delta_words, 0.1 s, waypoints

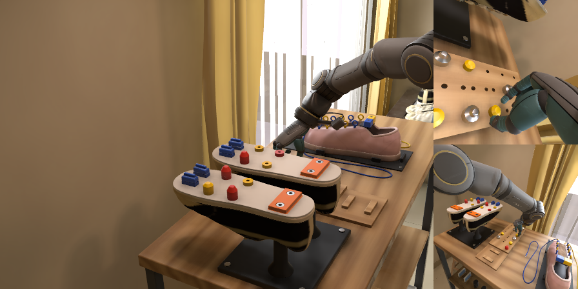R 139 570 1083, 0 100 0, -97 0 -23, 15, tips 13 20 104, 13 59 106, 5 37 62. Base. Camera 612, -2 42 91, 100 6 0

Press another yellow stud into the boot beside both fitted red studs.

R down 10 near 1 tipaway 0 close 7t500504500i500494500m500500499 B500500500
